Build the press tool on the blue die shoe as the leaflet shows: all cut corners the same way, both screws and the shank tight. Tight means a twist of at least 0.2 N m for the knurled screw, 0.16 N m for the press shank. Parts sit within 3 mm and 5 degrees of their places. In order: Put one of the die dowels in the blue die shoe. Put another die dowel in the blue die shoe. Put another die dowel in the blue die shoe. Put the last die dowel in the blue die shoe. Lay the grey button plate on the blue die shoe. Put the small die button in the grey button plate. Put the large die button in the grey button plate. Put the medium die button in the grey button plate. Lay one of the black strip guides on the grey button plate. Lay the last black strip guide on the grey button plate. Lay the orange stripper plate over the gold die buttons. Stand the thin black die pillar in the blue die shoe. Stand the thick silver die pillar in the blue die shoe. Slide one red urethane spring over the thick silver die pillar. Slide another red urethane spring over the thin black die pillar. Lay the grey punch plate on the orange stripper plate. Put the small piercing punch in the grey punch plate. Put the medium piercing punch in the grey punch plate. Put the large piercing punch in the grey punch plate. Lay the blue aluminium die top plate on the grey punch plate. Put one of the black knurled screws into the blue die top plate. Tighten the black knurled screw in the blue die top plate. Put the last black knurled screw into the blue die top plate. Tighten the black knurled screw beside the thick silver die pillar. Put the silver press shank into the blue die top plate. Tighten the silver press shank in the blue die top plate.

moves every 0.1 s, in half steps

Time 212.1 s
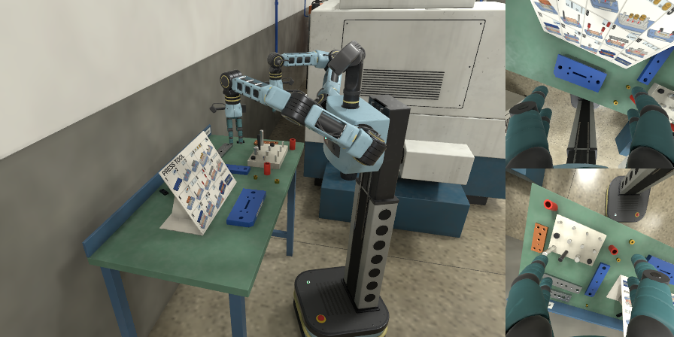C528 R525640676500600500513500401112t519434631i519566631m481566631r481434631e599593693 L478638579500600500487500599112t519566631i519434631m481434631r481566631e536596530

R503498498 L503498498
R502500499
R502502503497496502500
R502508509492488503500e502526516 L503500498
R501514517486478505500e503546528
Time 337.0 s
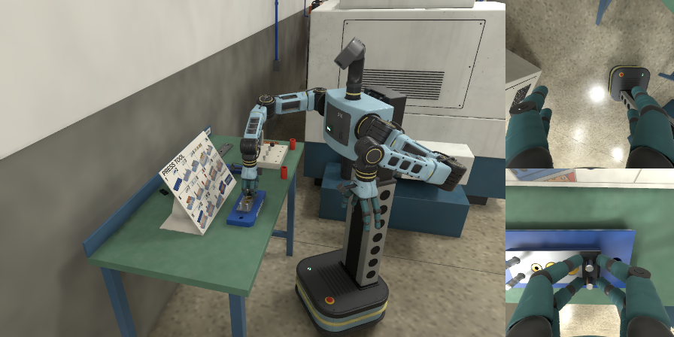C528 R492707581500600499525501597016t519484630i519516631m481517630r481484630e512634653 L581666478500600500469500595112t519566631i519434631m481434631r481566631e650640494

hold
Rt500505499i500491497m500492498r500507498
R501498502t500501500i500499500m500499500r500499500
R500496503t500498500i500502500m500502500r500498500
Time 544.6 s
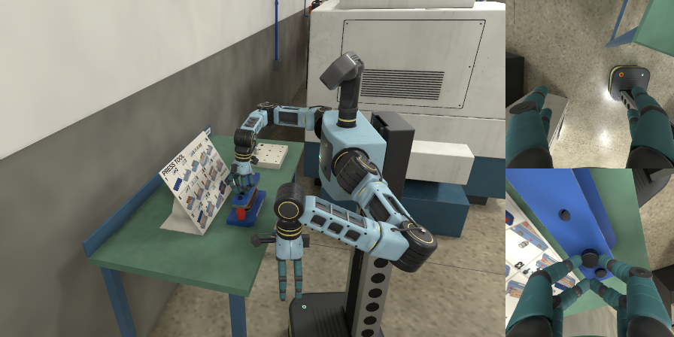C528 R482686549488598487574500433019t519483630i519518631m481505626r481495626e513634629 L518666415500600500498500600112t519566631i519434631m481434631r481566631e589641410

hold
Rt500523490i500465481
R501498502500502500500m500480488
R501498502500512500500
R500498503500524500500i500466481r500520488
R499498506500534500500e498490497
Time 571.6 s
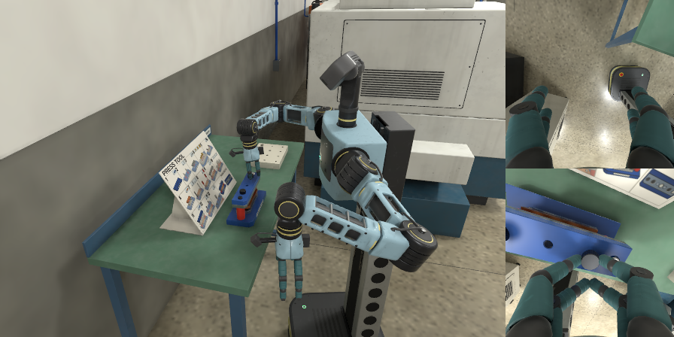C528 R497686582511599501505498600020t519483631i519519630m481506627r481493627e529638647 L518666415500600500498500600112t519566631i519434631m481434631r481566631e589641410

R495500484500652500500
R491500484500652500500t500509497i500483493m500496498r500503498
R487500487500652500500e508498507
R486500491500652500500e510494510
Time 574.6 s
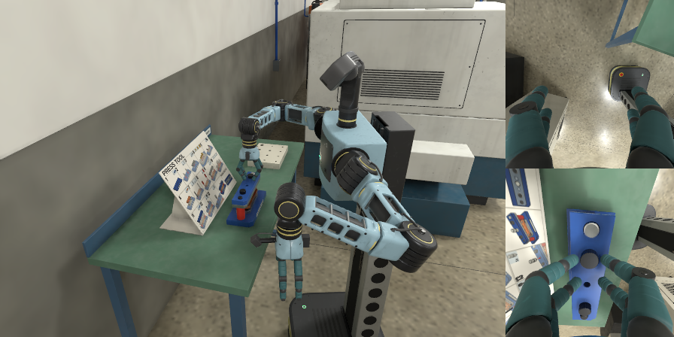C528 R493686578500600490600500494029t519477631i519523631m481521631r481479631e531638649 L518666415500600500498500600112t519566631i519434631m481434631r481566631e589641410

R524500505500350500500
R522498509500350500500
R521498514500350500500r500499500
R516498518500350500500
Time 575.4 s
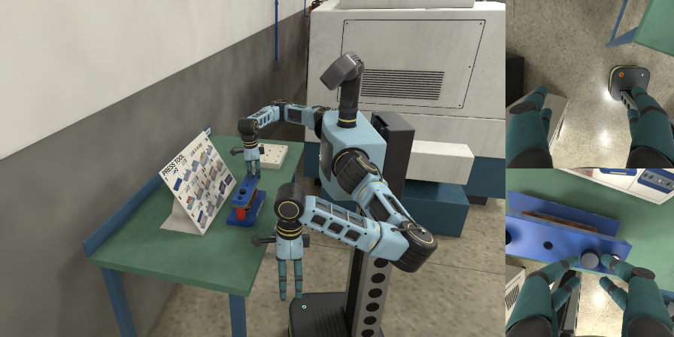C528 R497686582510600500499500600029t519477631i519523632m481522631r481477631e530638648 L518666415500600500498500600112t519566631i519434631m481434631r481566631e589641410

R494500522500350500500
R490500520502350499500
R488500517502350499500
R485498514502350499500
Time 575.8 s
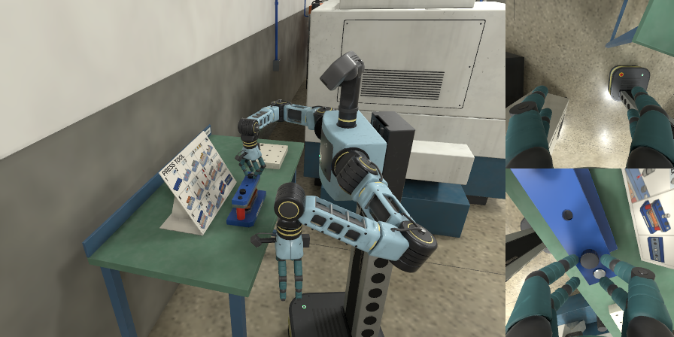C528 R495686586506599509417500555029t519477631i519523632m481522631r481477631e529638648 L518666415500600500498500600112t519566631i519434631m481434631r481566631e589641410

R483498511500350500500
R481498505500350500500e501492502
R480500500500350500500e502490503
R481500495500350500500
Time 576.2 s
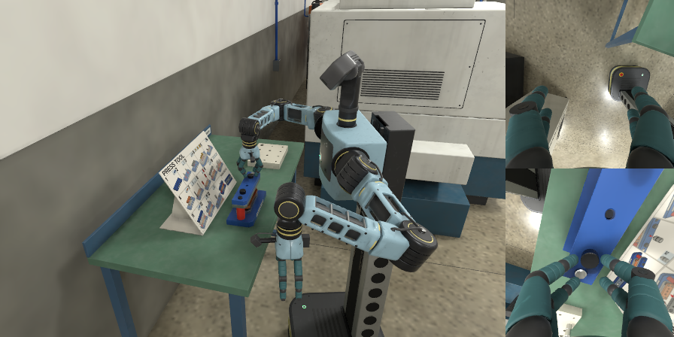C528 R492686587497599510404500472029t519477631i519523632m481522631r481477631e530637648 L518666415500600500498500600112t519566631i519434631m481434631r481566631e589641410

R484500492500358500500
R490500493500398500500
R495500496500444500500
hold
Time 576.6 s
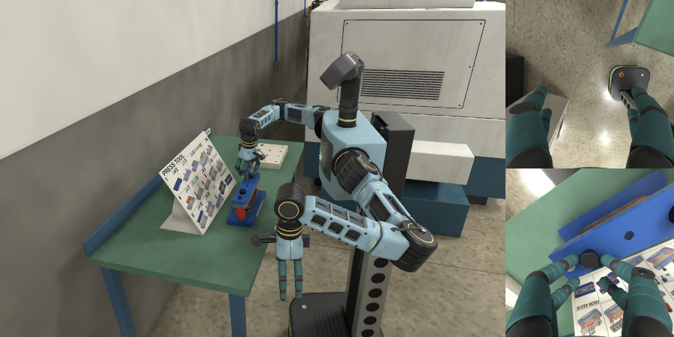C528 R489686585493600507433500425029t519477631i519523632m481522631r481477631e530636648 L518666415500600500498500600112t519566631i519434631m481434631r481566631e589641410

hold
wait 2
R504498502500502500500t500505500i500494499m500496500r500505500
hold
R502498503500504500500t500505500i500494500m500496500r500505500
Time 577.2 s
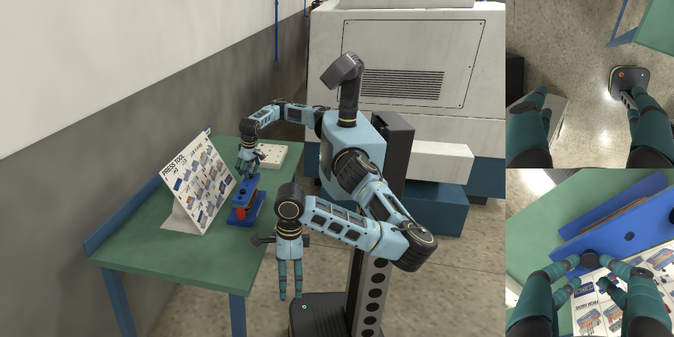C528 R489686585493600507433500425024t519480631i519520631m481520631r481480631e530636649 L518666415500600500498500600112t519566631i519434631m481434631r481566631e589641410

Rt500501500i500499500r500502500
R502500503498506501500t500510496i500484494m500487495r500514495
R504500502498514501500t500519492i500471486m500475488r500526487
R509500506500552500500t500522490i500467482m500472485r500528484
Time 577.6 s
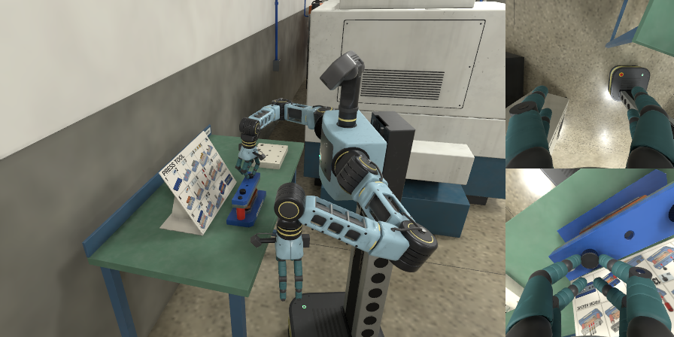C528 R490686585493600507431500428020t519482631i519519631m481508627r481493627e530637649 L518666415500600500498500600112t519566631i519434631m481434631r481566631e589641410

R514498509500596500500t500519492i500470485m500483491r500517491
R520498510500632500500i500471486m500486493r500513493
R522498506500646500500t500518493i500473487m500488494r500512494
R524498502500648500500t500517493i500474488r500511494e496498498
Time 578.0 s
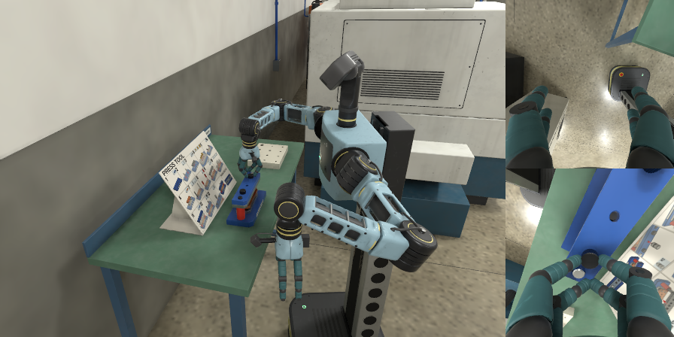C528 R492686587498600510401500483019t519483630i519518631m481506626r481495626e530637648 L518666415500600500498500600112t519566631i519434631m481434631r481566631e589641410

R523500497500650500500t500516494i500475489m500490495r500510495
R522498493500650500500m500491496
R520498490500650500500t500515495i500476490r500509496
R517498487500650500500i500477490
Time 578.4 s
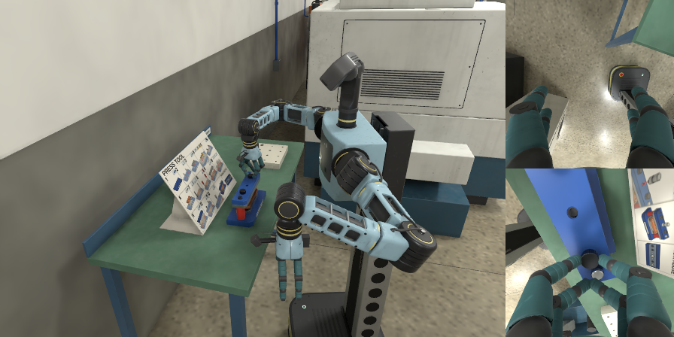C528 R496686586506599508423500564020t519482631i519518631m481506627r481495627e530638648 L518666415500600500498500600112t519566631i519434631m481434631r481566631e589641410

R513500485500650500500m500492496r500508496
R509500483500650500500t500514495i500478491m500493497r500507497
R505500481500650500500t500513495i500480492m500494497r500506497
R500500480500650500500t500512496m500495498r500505498e503500500
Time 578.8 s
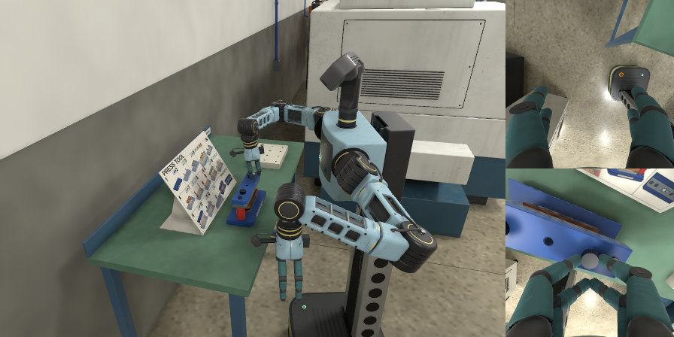C528 R497686582510599500499500600020t519482631i519518631m481506627r481494627e530639648 L518666415500600500498500600112t519566631i519434631m481434631r481566631e589641410

R495500481500650500500i500481493e504498502
R492500483498650501500m500496498r500504498e505496504
R489500486498650501500t500511496i500482493e505498504
R486500491500650500500
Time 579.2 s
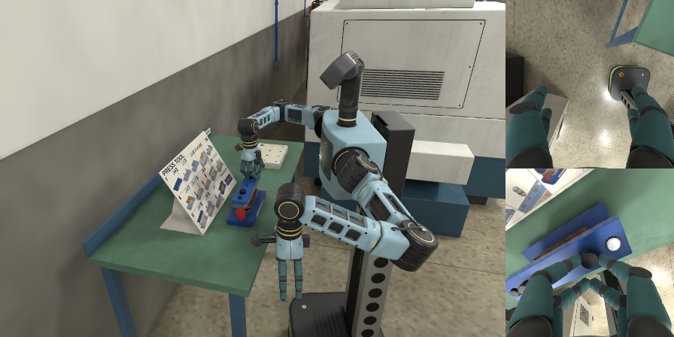C528 R496686579506600492576500565020t518482631i519519631m481507627r481494627e531638649 L518666415500600500498500600112t519566631i519434631m481434631r481566631e589640410

R482498493500650500500m500496498r500504498
R482500499500650500500
R481500502500650500500
R483500508500650500500
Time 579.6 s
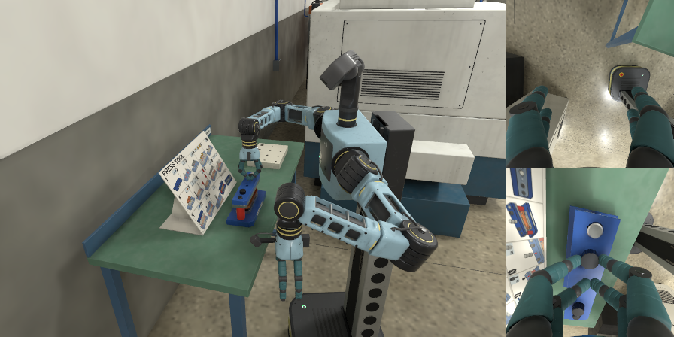C528 R492686578500600490600500495020t518482631i519518631m481507627r481494627e531639649 L518666415500600500498500600112t519566631i519434631m481434631r481566631e589640410

R483500511500650500500
R487498515498650501500e500496500
R489498518500650503500e498492501
R493498520501650502500e496498498
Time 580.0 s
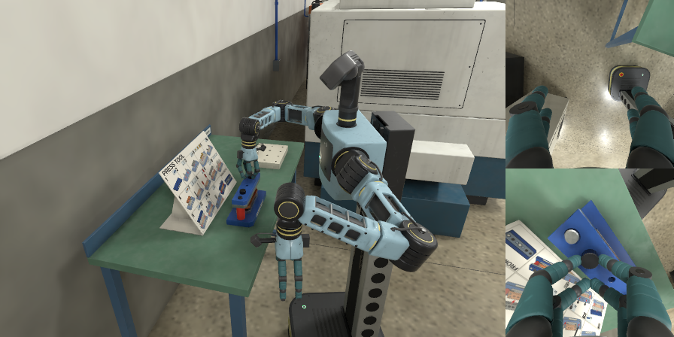C528 R489686580492599495552500414020t518482631i519519631m481507627r481494627e531638649 L518666415500600500498500600112t519566631i519434631m481434631r481566631e589641410

R497500520500642500500e496498498
R499500516500602500500e496502495
hold
hold
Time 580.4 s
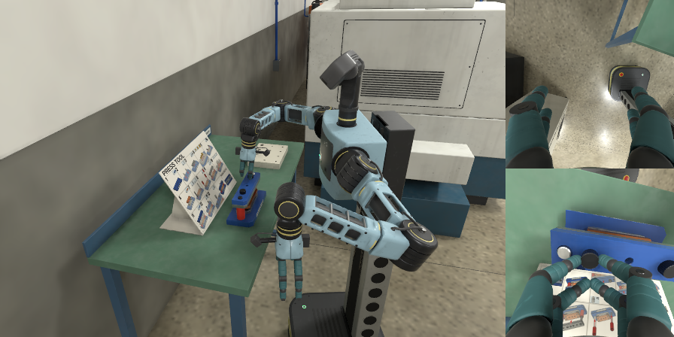C528 R488686583490600501490500401020t518482631i519518631m481507627r481494627e531638649 L518666415500600500498500600112t519566631i519434631m481434631r481566631e589640410

R501498502500504500500
hold
Rt500512496i499481493m500495498r500505498
Rt500506498i499490497m500498499r500502499
R503498500500496500500t500499500i500500499m500501500r500499500
R502498496500470500500t500498500i500502500m500502500r500498500
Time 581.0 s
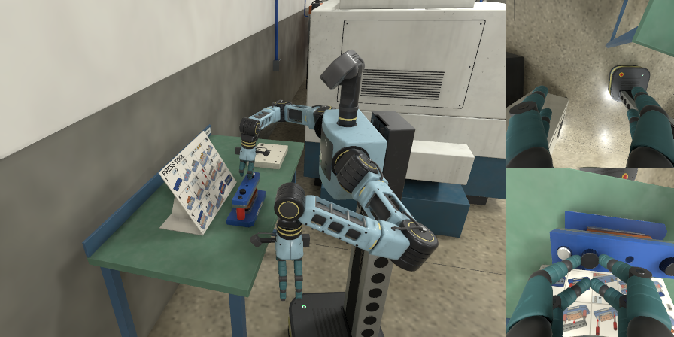C528 R488686583490600501488500401022t518481631i519519631m481507627r481494627e531639649 L518666415500600500498500600112t519566631i519434631m481434631r481566631e589640410

R503496490500424500500t500496500i500504500m500504500r500496500
R506496485500384500500t500496500i500504500m500504500r500496500
R509498483500360500500i500503500
R515500483500352500500t500499500i500501500m500508502r500491502
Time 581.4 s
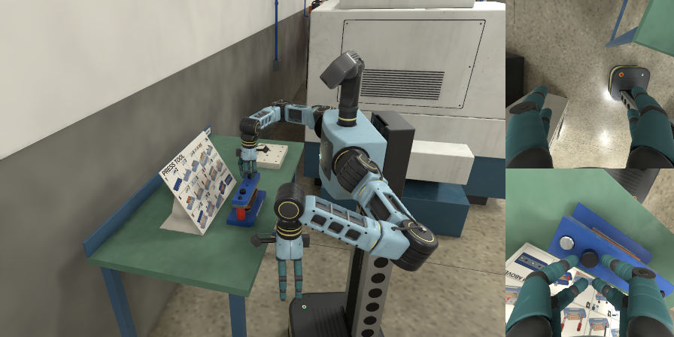C528 R489686580491600496541500409030t518477631i519523631m481511627r481490627e531639649 L518666415500600500498500600112t519566631i519434631m481434631r481566631e589640410

R516500485500350500500m500509503r500490503
R520500490499350498500t500501500m500509503r500490503
R521498494499350498500m500506502
R523500497499350498500m500504501r500496501e498494501
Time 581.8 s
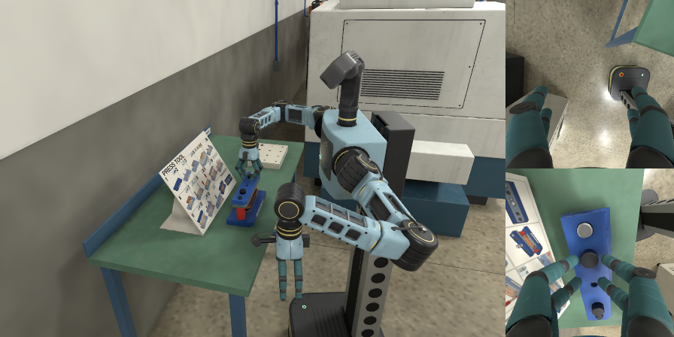C528 R492686578498600491596500473030t518477631i519523631m481520630r481480630e531639649 L518666415500600500498500600112t519566631i519434631m481434631r481566631e589640410

R524500502498350501500
R523500507498350501500
R521498511500350500500
R518498517500350500500
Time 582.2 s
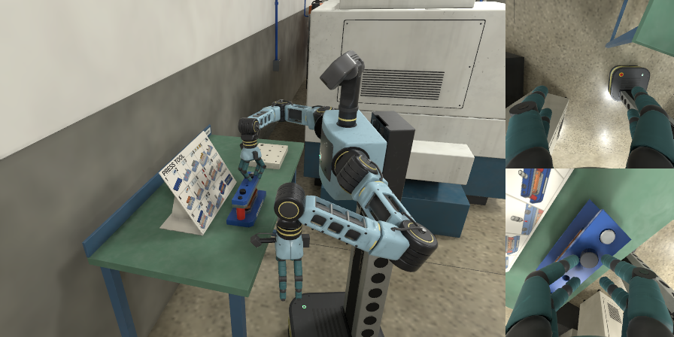C528 R495686579506599492583500556030t518477631i519523631m481522631r481478631e531638649 L518666415500600500498500600112t519566631i519434631m481434631r481566631e589640410

R515500519500350500500
R511500522500350500500
R507500522500350500500
R503498523500350500500e495492496
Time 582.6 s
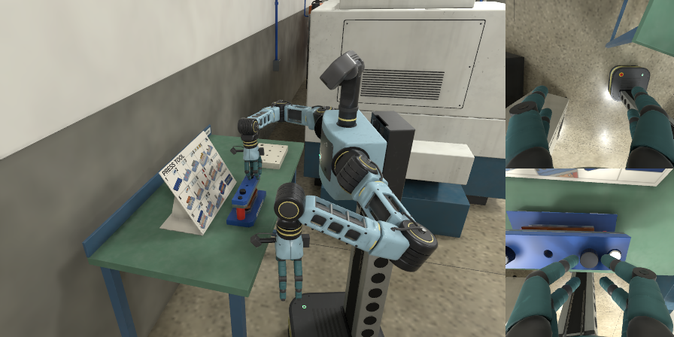C528 R497686581510600498521500598030t518477631i519523631m481522631r481478631e530639648 L518666415500600500498500600112t519566631i519434631m481434631r481566631e589640410

R497498522500350500500
R493498520500350500500
R488500517500350500500
R485500514500350500500
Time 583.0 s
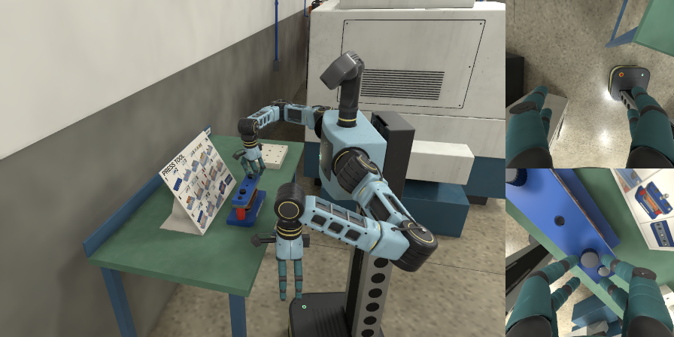C528 R496686585507600507431500572030t518477631i519523631m481522631r481478631e530638648 L518666415500600500498500600112t519566631i519434631m481434631r481566631e589640410

R483500511500350500500
R480500507500350500500
R481500505500350500500
R482500499501350502500e502492503
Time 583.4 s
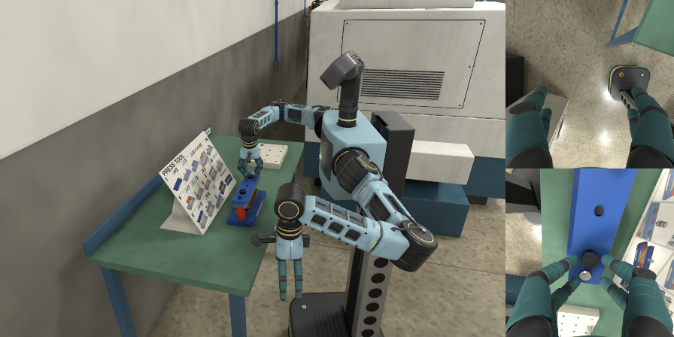C528 R492686587500600510400500494030t518477631i519523631m481522631r481478631e530638648 L518666415500600500498500600112t519566631i519434631m481434631r481566631e589640410

R482502493501350502500e502490503
R487502493500376500500
R494500495500422500500
R497500500500464500500
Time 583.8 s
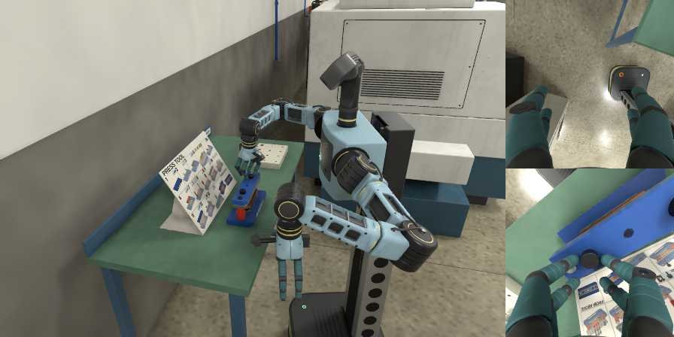C528 R490686585493600507430500428030t518477631i519523631m481522631r481478631e530636649 L518666415500600500498500600112t519566631i519434631m481434631r481566631e589641410

hold
hold
hold
R503498500500502500500t500505500i500495500m500496500r500504500
R503498500500504500500
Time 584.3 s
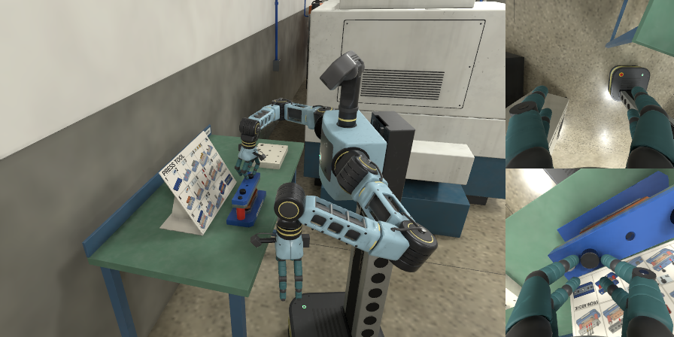C528 R489686585493600507434500425029t518478631i519523631m481522631r481478631e530636649 L518666415500600500498500600112t519566631i519434631m481434631r481566631e589641410

Rt500505500i500495500m500496500r500504500
R501500502500504500500t501500500i500498500m500496500r500504500
R502500503500504500500t500506498i500491497m500493498r500507498
R504500502500514500500t500515493i500477490m500480491r500520491
